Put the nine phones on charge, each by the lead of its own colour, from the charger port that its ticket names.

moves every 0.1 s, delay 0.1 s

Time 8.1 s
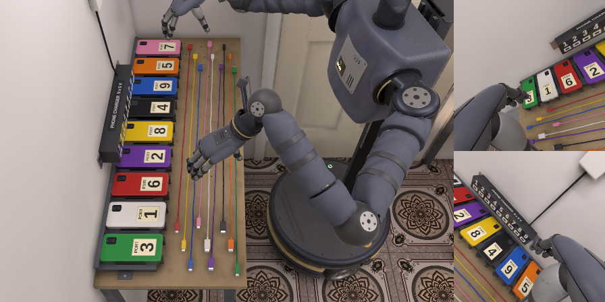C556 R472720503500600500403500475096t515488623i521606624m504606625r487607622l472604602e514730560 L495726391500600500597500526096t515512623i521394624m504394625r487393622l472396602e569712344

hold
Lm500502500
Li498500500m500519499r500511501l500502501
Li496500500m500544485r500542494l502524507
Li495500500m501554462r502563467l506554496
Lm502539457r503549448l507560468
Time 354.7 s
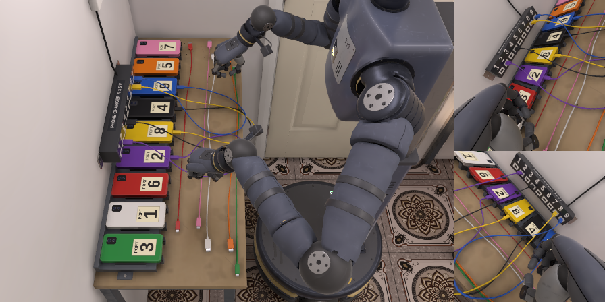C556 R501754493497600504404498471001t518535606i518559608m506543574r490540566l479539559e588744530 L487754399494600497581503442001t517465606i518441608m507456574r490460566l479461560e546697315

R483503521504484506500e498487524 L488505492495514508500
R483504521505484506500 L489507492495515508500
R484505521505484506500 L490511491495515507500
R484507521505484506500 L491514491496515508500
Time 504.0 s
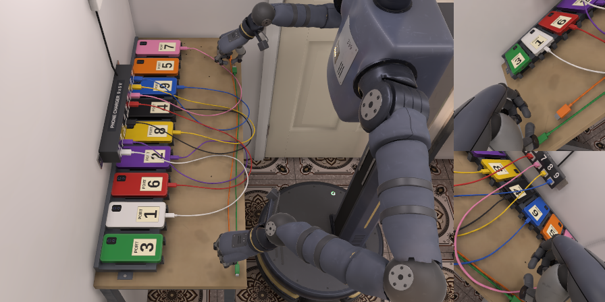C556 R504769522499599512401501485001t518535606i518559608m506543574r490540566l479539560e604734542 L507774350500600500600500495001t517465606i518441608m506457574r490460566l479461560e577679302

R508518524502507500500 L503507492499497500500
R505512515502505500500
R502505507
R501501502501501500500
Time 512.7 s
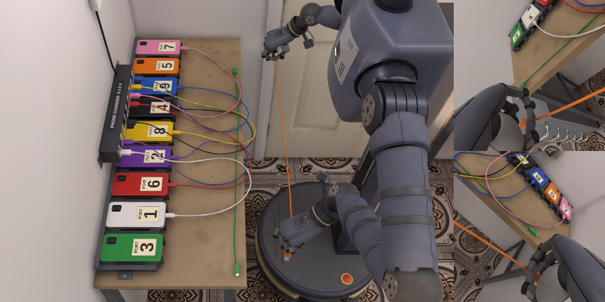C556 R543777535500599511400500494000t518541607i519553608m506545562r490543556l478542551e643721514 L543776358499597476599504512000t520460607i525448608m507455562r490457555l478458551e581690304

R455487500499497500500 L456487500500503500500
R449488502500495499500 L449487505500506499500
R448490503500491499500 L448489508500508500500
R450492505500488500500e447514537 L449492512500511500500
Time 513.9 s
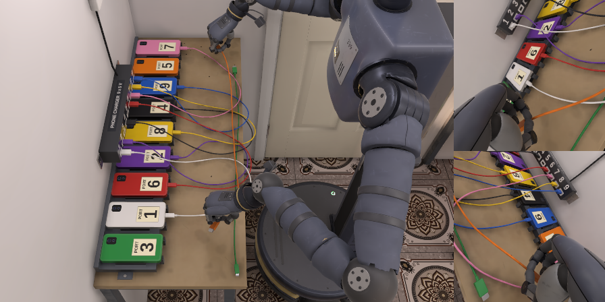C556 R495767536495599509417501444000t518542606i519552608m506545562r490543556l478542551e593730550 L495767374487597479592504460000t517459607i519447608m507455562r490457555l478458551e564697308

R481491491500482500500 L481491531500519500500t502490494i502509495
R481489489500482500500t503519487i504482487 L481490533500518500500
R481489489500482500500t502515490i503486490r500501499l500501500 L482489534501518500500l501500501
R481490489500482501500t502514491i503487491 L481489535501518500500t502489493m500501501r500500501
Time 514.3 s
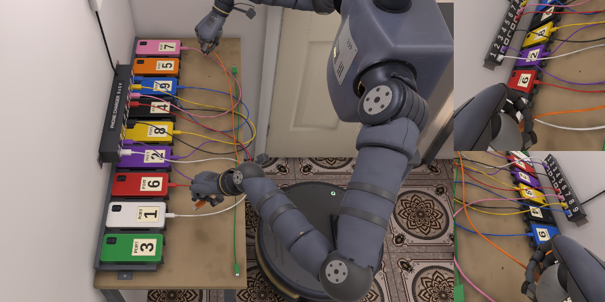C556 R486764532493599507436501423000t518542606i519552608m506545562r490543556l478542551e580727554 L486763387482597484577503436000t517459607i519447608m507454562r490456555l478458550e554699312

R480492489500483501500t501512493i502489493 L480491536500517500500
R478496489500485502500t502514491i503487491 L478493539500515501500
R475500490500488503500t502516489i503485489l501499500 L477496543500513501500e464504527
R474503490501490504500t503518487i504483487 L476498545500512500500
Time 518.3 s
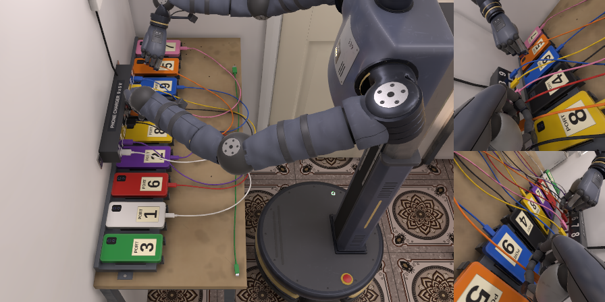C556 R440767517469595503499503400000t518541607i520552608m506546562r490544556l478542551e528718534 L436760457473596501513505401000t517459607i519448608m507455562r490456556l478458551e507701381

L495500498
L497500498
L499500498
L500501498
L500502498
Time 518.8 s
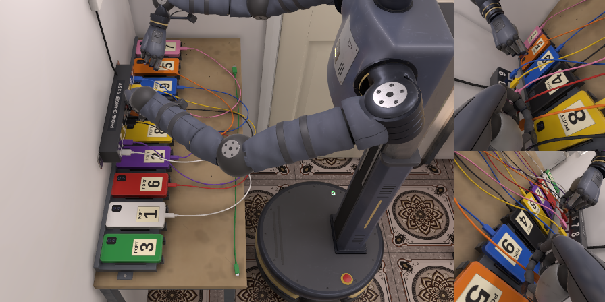C556 R440768517469595503499503400000t518541607i520553608m506546562r490544556l478542551e528718534 L436760457472596501513505401000t517459607i519448608m507455562r490456556l478458551e507702380

L500502499
hold
L500501500
Lt503482488i503516489r500500499
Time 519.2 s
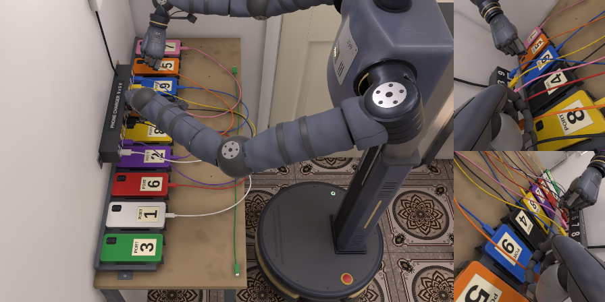C556 R439768517469595503499503400000t518541607i520553608m506546562r490544556l478542551e528718534 L437761456472596501514505401000t517459607i519448608m507455562r490456556l478458551e508702379

Lt502486491i502512492m500499499l500500499
Lt502489493i502509494
Ll501500500
hold
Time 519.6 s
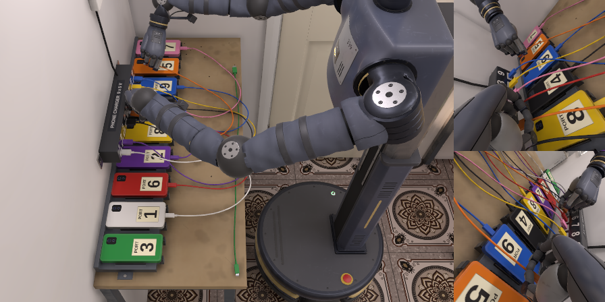C556 R439768517469595503499503400000t518541607i520553608m506546562r490544556l478542551e528718534 L437761456472596501514505401000t517459607i519447608m507454562r490457555l477458550e508702379

Lm500501501
hold
L500500499
Le498497499
hold
R500500500 Li502510494
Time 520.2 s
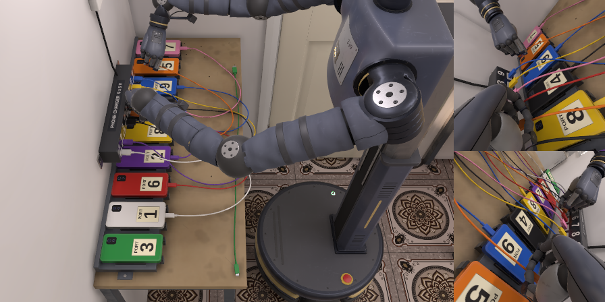C556 R439768517469595503499503400000t518541607i520553608m506546562r490544556l478542551e528718534 L437761456472596501513504401000t517459607i519447608m507455562r490456555l478458550e507702379

hold
hold
hold
hold
hold
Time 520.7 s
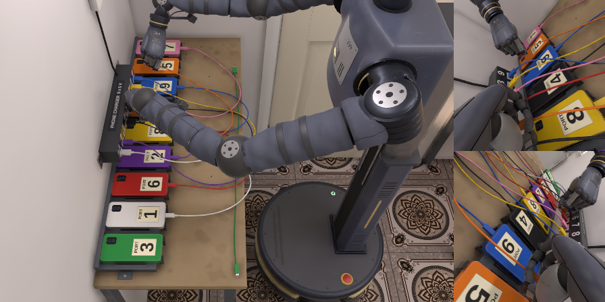C556 R439768517469595503499503400000t518541607i520553608m506546562r490544556l478542551e528718534 L437761456472596501514504401000t517459607i520447608m507455563r490456555l478458550e507701379

hold
hold
hold
hold
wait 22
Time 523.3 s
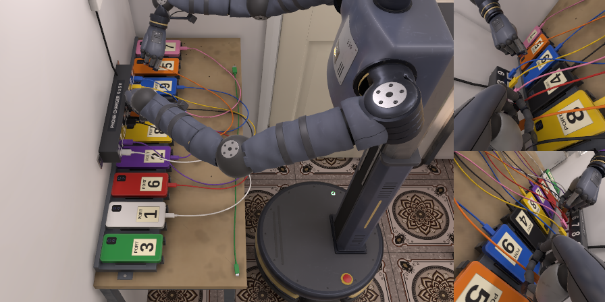C556 R439768517469595503499503400000t518541607i520553608m506546562r490544556l478542551e528718534 L437761456472596501513504401000t517459607i520447608m507455563r490456555l478458550e507701379

hold
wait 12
L501500500
hold
L502500500
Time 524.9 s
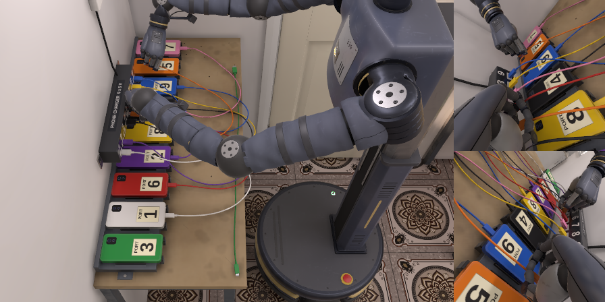C556 R439768517469595503499503400000t518541607i520553608m506546562r490544556l478542551e528718534 L437761456472596501513505401000t517459607i520447608m507455563r490456555l478458550e507701379

L502499500
hold
hold
hold
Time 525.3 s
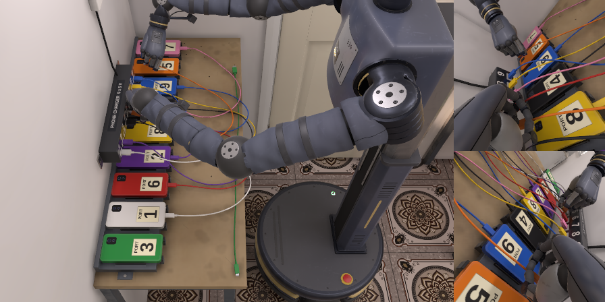C556 R439768517469595503499503400000t518541607i520553608m506546562r490544556l478542551e528718534 L437761456472596501514505401000t517459607i520447608m507455563r490456555l478458550e507701378

hold
hold
hold
L501500500
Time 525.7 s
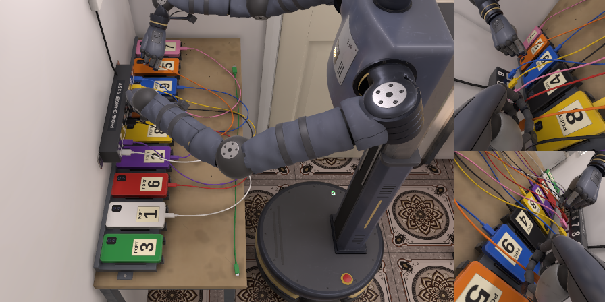C556 R439768517469595503499503400000t518541607i520553608m506546562r490544556l478542551e528718534 L437761456472596501514505401000t517459607i520447608m507455563r490456555l478458550e507701378

hold
hold
hold
hold
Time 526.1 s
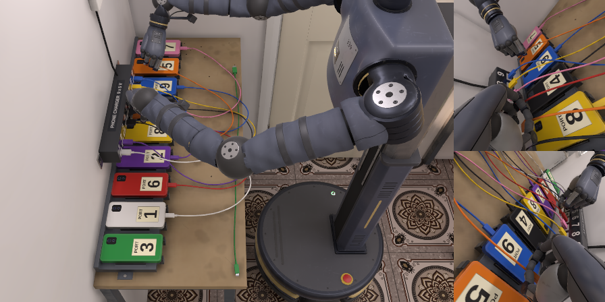C556 R439768517469595503499503400000t518541607i520553608m506546562r490544556l478542551e528718534 L437761456472596501514505401000t517459607i520447608m507455563r490456555l478458550e507701378

hold
hold
hold
hold
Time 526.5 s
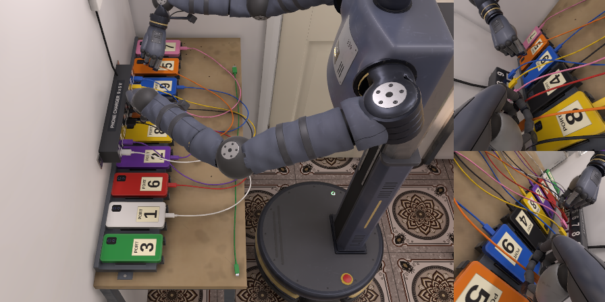C556 R439768517469595503499503400000t518541607i520553608m506546562r490544556l478542551e528718534 L437761456472596501514505401000t517459607i520447608m507455563r490456555l478458550e507701378

hold
hold
hold
hold
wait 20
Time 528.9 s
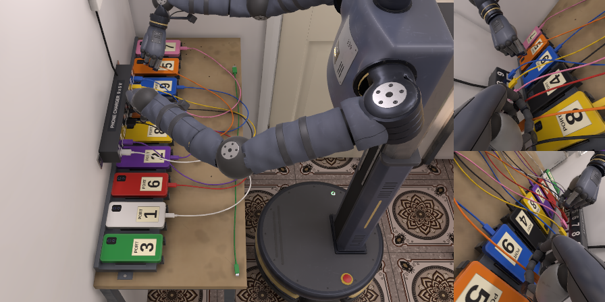C556 R439768517469595503499503400000t518541607i520553608m506546562r490544556l478542551e528718534 L437761456472596501514505401000t517459607i520447608m507455563r490456555l478458550e507701378

hold
hold
hold
hold
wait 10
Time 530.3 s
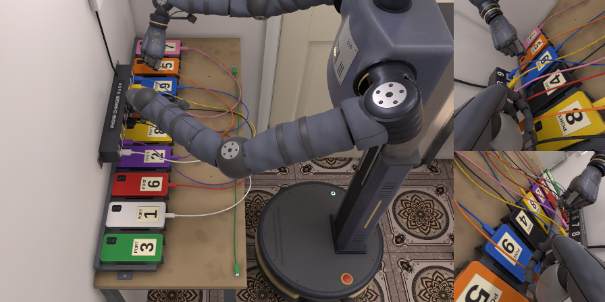C556 R439768517469595503499503400000t518541607i520553608m506546562r490544556l478542551e528718534 L437761456472596501514505401000t517459607i520447608m507455563r490456555l478458550e507701378

hold
hold
hold
hold
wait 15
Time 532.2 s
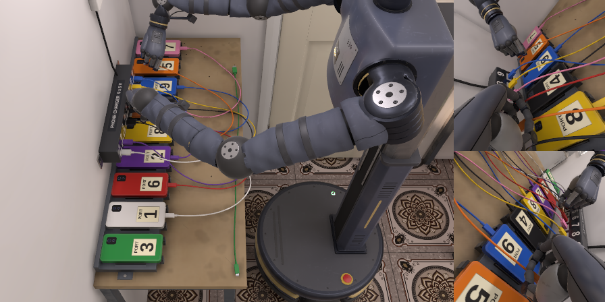C556 R439768517469595503499503400000t518541607i520553608m506546562r490544556l478542551e528718534 L437761456472596501514505401000t517459607i520447608m507455563r490456555l478458550e507701378

hold
hold
hold
hold
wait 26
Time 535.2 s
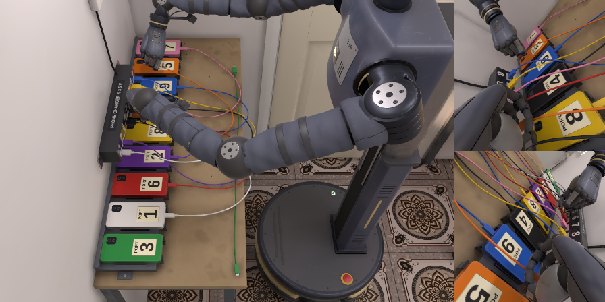C556 R439768517469595503499503400000t518541607i520553608m506546562r490544556l478542551e528718534 L437761456472596501514505401000t517459607i520447608m507455563r490456555l478458550e507701378

hold
hold
hold
hold
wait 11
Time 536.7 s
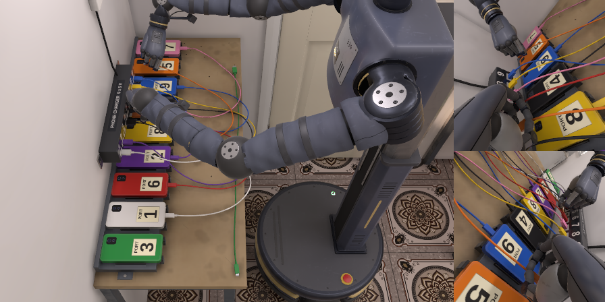C556 R439768517469595503499503400000t518541607i520553608m506546562r490544556l478542551e528718534 L437761456472596501514505401000t517459607i520447608m507455563r490456555l478458550e507701378

hold
hold
hold
hold
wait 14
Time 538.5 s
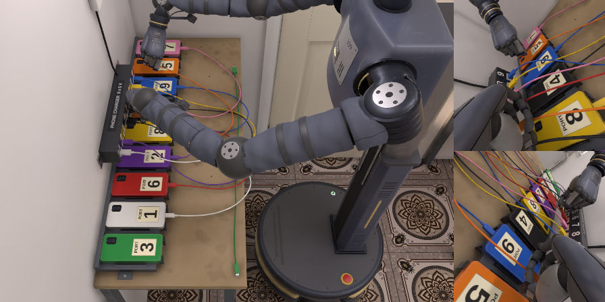C556 R439768517469595503499503400000t518541607i520553608m506546562r490544556l478542551e528718534 L437761456472596501514505401000t517459607i520447608m507455563r490456555l478458550e507701378

hold
hold
hold
hold
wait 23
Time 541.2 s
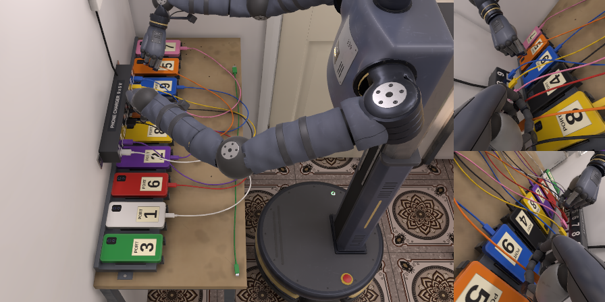C556 R439768517469595503499503400000t518541607i520553608m506546562r490544556l478542551e528718534 L437761456472596501514505401000t517459607i520447608m507455563r490456555l478458550e507701378

hold
hold
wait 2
L500499499500500501500
L501498499500500503500
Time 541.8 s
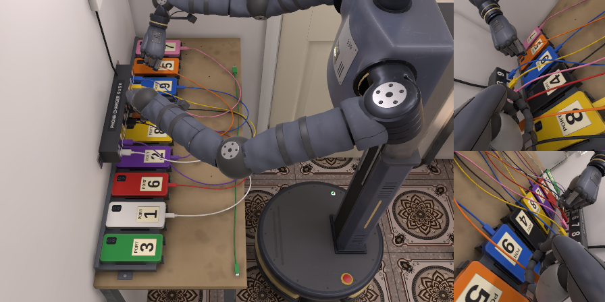C556 R439768517469595503499503400000t518541607i520553608m506546562r490544556l478542551e528718534 L437761456472596501514505401000t517459607i520447608m507455563r490456555l478458550e507701378

L501497499500500505500
L501496499501500506500
L501497499501499506500
L501498500501500504500
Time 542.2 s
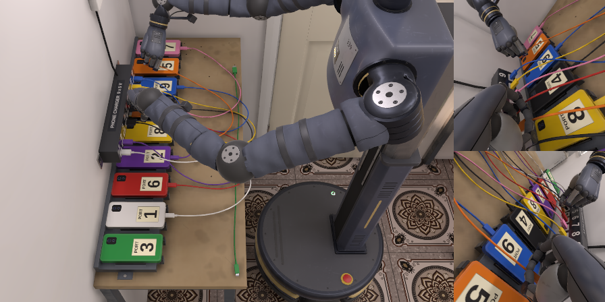C556 R439768517469595503499503400000t518541607i520553608m506546562r490544556l478542551e528718534 L437760456466594501513506401000t517459607i520447608m507455563r490456555l478458550e508701375

hold
hold
hold
hold
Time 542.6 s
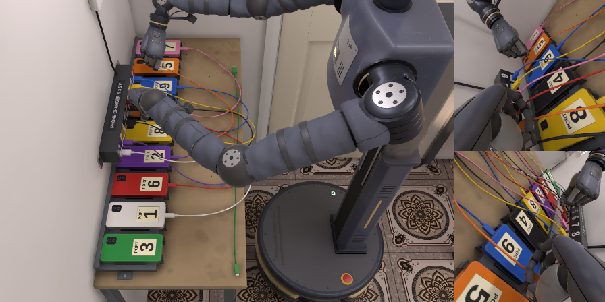C556 R439768517469595503499503400000t518541607i520553608m506546562r490544556l478542551e528718534 L437759456463593502513507401000t517459607i520447608m507455563r490456555l478458550e508702373

hold
hold
hold
hold
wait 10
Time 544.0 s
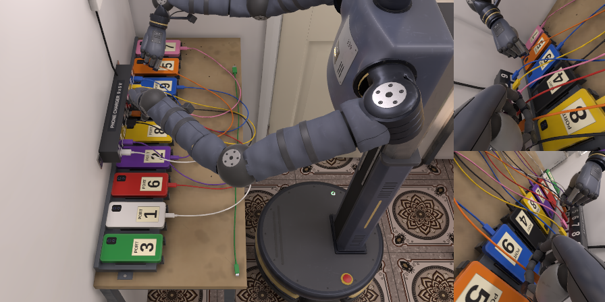C556 R439768517469595503499503400000t518541607i520553608m506546562r490544556l478542551e528718534 L437759456463593502513507401000t517459607i520447608m507455563r490456555l478458550e508702373

hold
hold
hold
hold
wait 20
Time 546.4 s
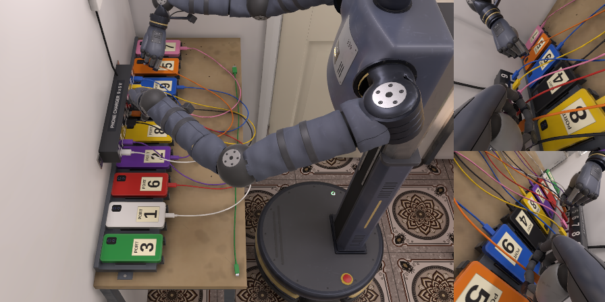C556 R439768517469595503499503400000t518541607i520553608m506546562r490544556l478542551e528718534 L437759456463593502513507401000t517459607i520447608m507455563r490456555l478458550e508702373

hold
hold
hold
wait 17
L499499500
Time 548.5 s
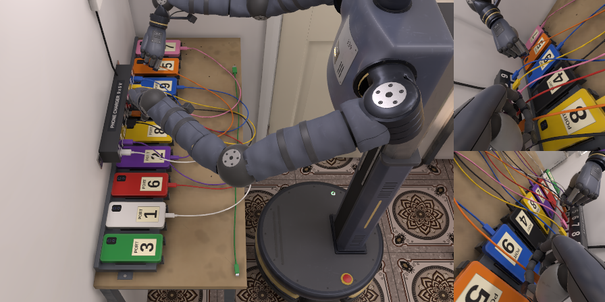C556 R439768517469595503499503400000t518541607i520553608m506546562r490544556l478542551e528718534 L437759456463593502513507401000t517459607i520447608m507455563r490456555l478458550e508702373

L498499499
hold
L499500500
hold
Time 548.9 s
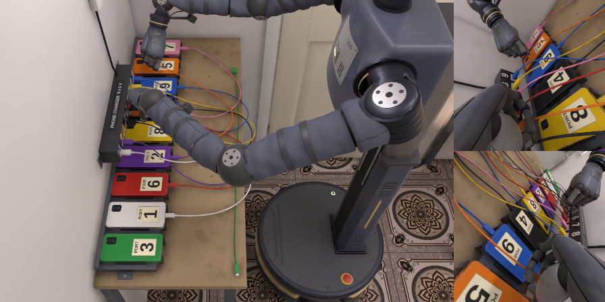C556 R439768517469595503499503400000t518541607i520553608m506546562r490544556l478542551e528718534 L437759456463593502513507401000t517459607i520447608m507455563r490456555l478458550e508702373

hold
hold
hold
hold
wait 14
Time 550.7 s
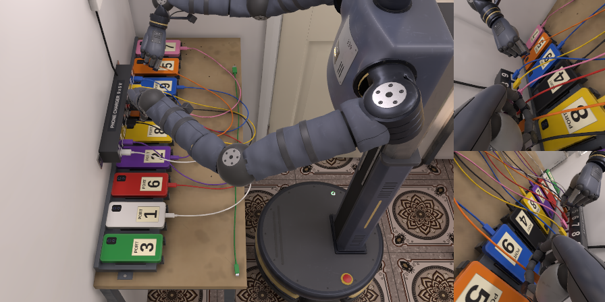C556 R439768517469595503499503400000t518541607i520553608m506546562r490544556l478542551e528718534 L437759456463593502513507401000t517459607i520447608m507455563r490456555l478458550e508702374

hold
hold
hold
hold
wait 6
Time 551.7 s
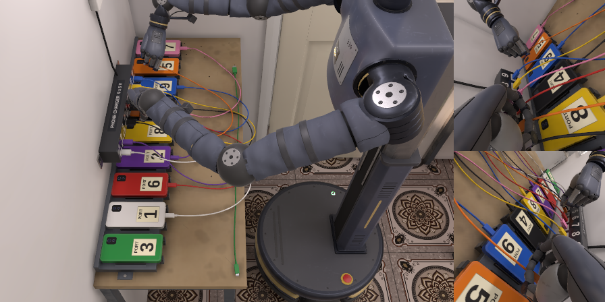C556 R439768517469595503499503400000t518541607i520553608m506546562r490544556l478542551e528718534 L437759456463593502513507401000t517459607i520447608m507455563r490456555l478458550e508702374

hold
hold
hold
hold
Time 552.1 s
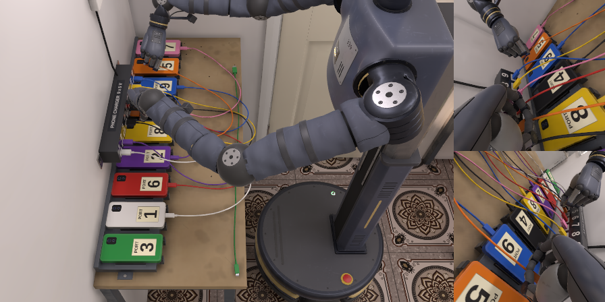C556 R439768517469595503499503400000t518541607i520553608m506546562r490544556l478542551e528718534 L437759456463593502513507401000t517459607i520447608m507455563r490456555l478458550e508702374

L499500500
L498500500
L497500500
L496500500
L495500500500499501500
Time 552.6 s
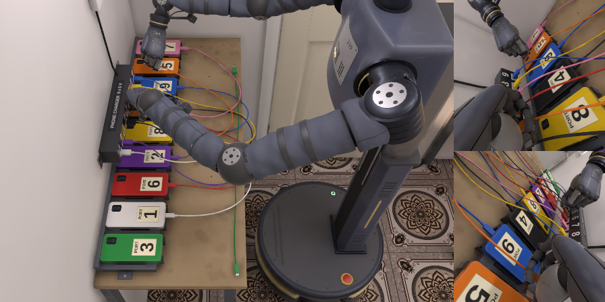C556 R440768517469595503499503400000t518541607i520553608m506546562r490544556l478542551e528718534 L436759456463593502513507401000t517459607i520447608m507455563r490456555l478458550e508702374

L496500500t502486491i502512492
L496500500t502484490i502513491
Lt503482488i503515489
Lt504481487i504517488
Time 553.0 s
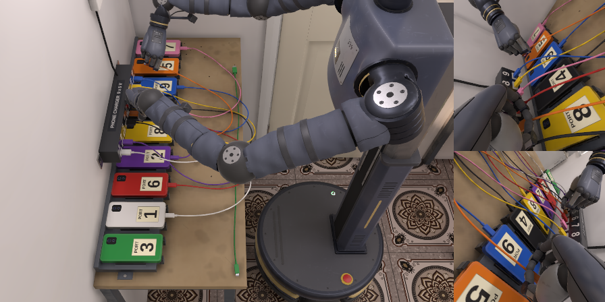C556 R440768517469595503499503400000t518541607i520553608m506546562r490544556l478542551e528718534 L435759456462593502514507401000t517459607i519447608m507455563r490456555l478458550e508702375

Lt504479485i504518486
Lt504478484i504519485
L497500499499501500500
L497501500498504500500
L496502501497506500500i504519485
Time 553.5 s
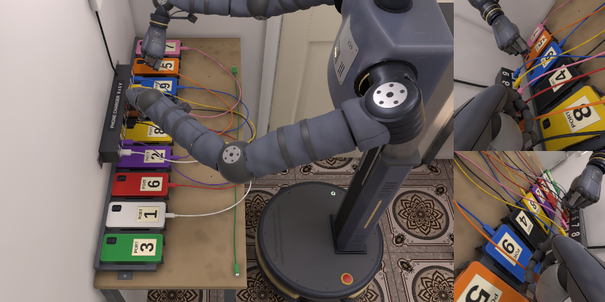C556 R440768517469595503499503400000t518541607i520553608m506546562r490544556l478542551e528718534 L435759456462593501513507401000t517459607i519448608m507455563r490456555l478458550e508702375

L495502501496508499500
L493502501496509499500
L490501500497505500500
L488500499
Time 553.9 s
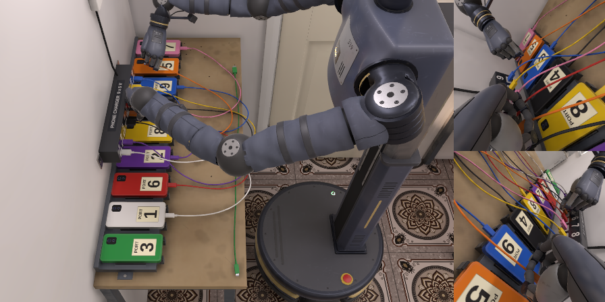C556 R440768517469595503499503400000t518541607i520553609m506546562r490544556l478542551e528718534 L435760457464593501501501400000t517459607i519448608m507455563r490456555l478458550e507701381

L488500499
L488500498
L488501498i504519486
hold
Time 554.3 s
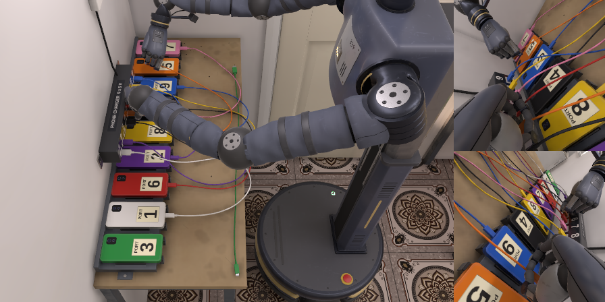C556 R440767517469595503499503400000t518541607i520553609m506546562r490544556l478542551e528718534 L434760457464593500500500400000t518459606i519448607m507455563r490456555l478458550e507700384

hold
Rt500508495i501492495 L491502497t503480487i504517488m500500501r500501501l500501501
Rt500507496i501494496 L495502497t502490493i502508494m500501505r500501502l500500503
Rt500505497i501495497 L497502498t500501498i499498499m500502508r500504506l501502504
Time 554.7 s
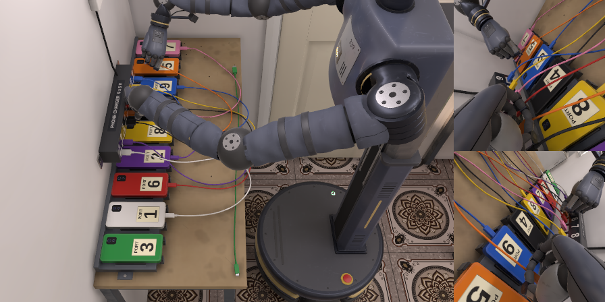C556 R440767517469595503499503400000t518541607i519553609m506546562r490544556l478542551e528718534 L434760457463593500500500400000t517459606i519448607m507455563r490457556l478458551e507701383

R499502500i501495497m500499501r500499500l500500501 L500501498t500505500i499494501m500501506r500502509l501502505
R506501502499500499500t500504498i500496498m500499502r500499501 L502499498t500505501i499494502r500501507
R515501505498499497500m500499503r500499502l501499502 L504497499500501500500t500505502i499495502m500500502
R528501510496499495500m500499504r500499503l501499502 L508492502t500502501m499500502r500500502l500500502
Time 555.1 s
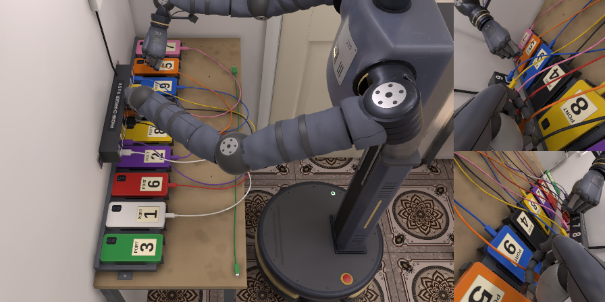C556 R441768517471596502500502400000t518540607i519553609m506545564r490543557l478542552e529718535 L434760457463593500501500400000t517464606i518442608m507457570r490460565l479460556e507701381

R539501514495499493500l501499502 L512487505502501501500i500500499m499500502e498494487
R545502515494498492500r500499502 L515485513505502503500t500499500i500501500m500500502l500500502
R546503515494498492500m500500501l500500501 L518486522509504504500i500501500m500500502
R542506515494498492500 L521489531512506505500
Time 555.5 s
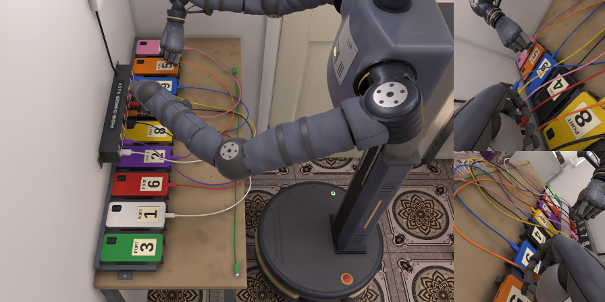C556 R459769523480598494502494400000t517540608i519553609m506544567r490541560l479540554e540722542 L440754461460592506498505400001t517465607i518441608m506457573r490460566l478460559e507699376

R536511515494498492500 L523492537514506506500m500499501
R522520514495499492500 L522498539515507506500l501501501
R509527512496499493500 L519504539516507507500
R497526507497499495500 L515514539516507507500
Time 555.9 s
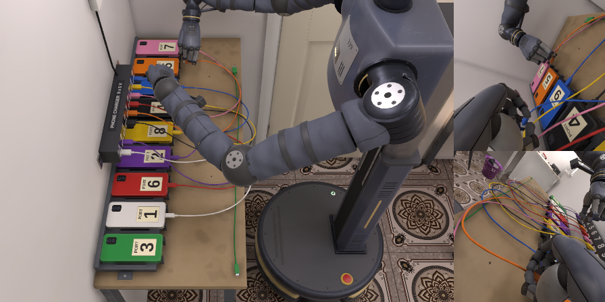C556 R473776529492599485502485401000t517540608i519553609m507544567r490541560l478540554e548724547 L449752478454584529486526404000t518464607i518441608m506456574r490460566l479461560e510707376

R490520504m500500501 L512522538515507507500
R491512501500500499500 L511525537514506507500e526533541
R494506500500500500500 L510524534513506507500e523522544
L508518526510505506500e516510537
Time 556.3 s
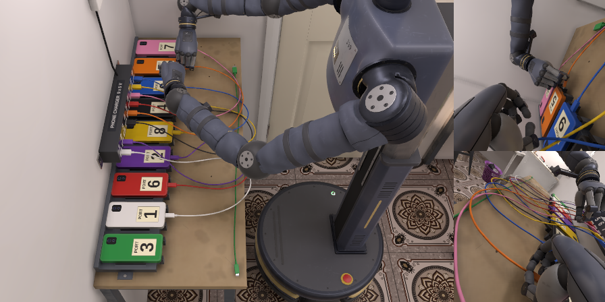C556 R470783530496598483502483401000t517540608i519553609m507544568r490541560l478540554e540722543 L454760496451570551474544414000t518464607i518441608m506456574r490460566l479461560e520721390

L505511517507503504500e509503526
L502505508504501502500e503500513
Le500500504
hold
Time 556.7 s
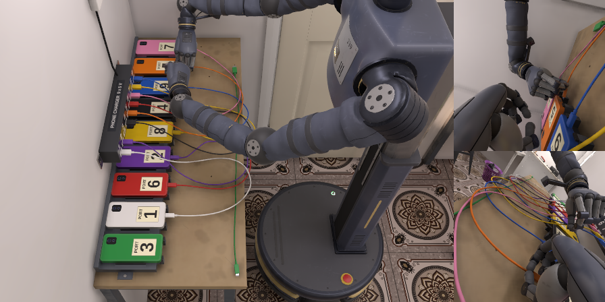C556 R469784530495598483503483401000t517540608i519553609m507544568r490541560l478540554e539722542 L456765502450563559469551420000t518464607i518441608m506456574r490460566l479461560e525724402

R500500500
hold
hold
Ri501495497l501500501
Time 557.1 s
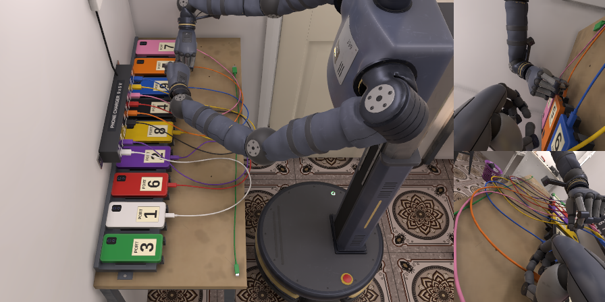C556 R469784531495598483503483401000t517540608i519553609m507544568r490541560l478540554e539722542 L456765502450563559469551420000t518464607i518441608m506456574r490460566l479461560e525724402

Rt501509495i502492495l501500500
R499499499502501501500t502513492i503488492m500501498r500501499l500500499
R499499499505502502500t502514491i503486491m500500497r500501498l500500498
R499499500508503504500m500500497r500501497l500501498 L500500500
R499498500509504505500i503487491m500500497l500501498
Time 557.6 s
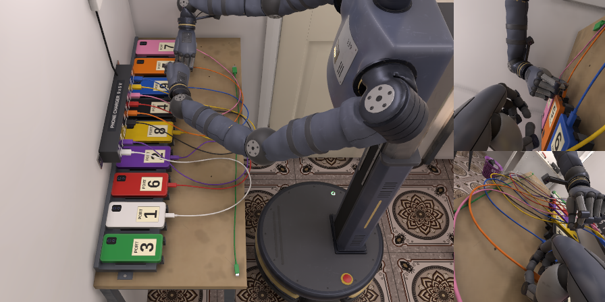C556 R469784530494599487501487401000t518541607i519553609m507544566r490542559l478540554e541723542 L456765502450563559469551420000t518464607i518441608m506456574r490460566l479461560e525724402

R499498499508504504500t502514491m500501498r500501498l500501498
R499499499506503503500m500501498
hold
hold
